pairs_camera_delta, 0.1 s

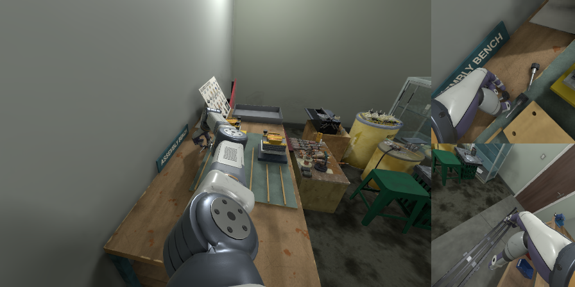R 570 249 130, 0 85 52, 99 -6 10, 96, tips 15 -12 123, 21 106 124, 4 106 125, -13 107 122, -28 104 102. L -62 11 1000, 21 82 53, 86 10 -50, 16, tips 15 -25 124, 15 -69 126, 7 -43 74, -10 -40 66, -21 -39 59. Base. Head 83 31. Camera 552, 0 -85 -52

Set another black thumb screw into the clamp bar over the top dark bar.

R: position x=+0 y=+0 z=+0 | L: position x=+0 y=+0 z=+0 grip=-1 thumb thumb_x=+0 thumb_y=-2 thumb_z=+0 index index_x=-1 index_y=+3 index_z=+0 middle middle_x=+0 middle_y=+0 middle_z=-1 ring ring_x=+0 ring_y=+0 ring_z=+0 little little_x=+0 little_y=+0 little_z=-1 | base forward=+0 left=+0 turn_left=+0.0
